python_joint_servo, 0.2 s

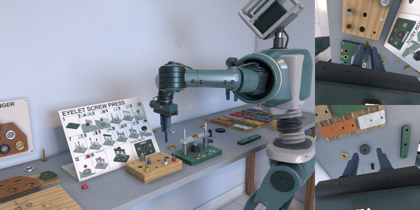R joints 79 80 -77 124 -90 94 -31, 351 -339 194, -1 -1 -100, -96 26 1, 45. L joints 100 58 -109 114 -89 78 -50, 415 254 155, 1 0 -100, 97 -25 1, 19. Torso joints 439. Base. Camera -272 1241 540, 58 -78 -22, -81 -59 -3
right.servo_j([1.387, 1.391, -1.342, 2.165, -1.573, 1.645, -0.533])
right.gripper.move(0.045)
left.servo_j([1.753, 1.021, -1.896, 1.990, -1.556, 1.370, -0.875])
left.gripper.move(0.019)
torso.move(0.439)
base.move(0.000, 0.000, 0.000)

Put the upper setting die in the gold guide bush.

right.servo_j([1.394, 1.391, -1.336, 2.166, -1.565, 1.654, -0.532])
left.servo_j([1.799, 0.895, -1.889, 2.019, -1.506, 1.375, -0.733])
left.gripper.move(0.000)
torso.move(0.436)
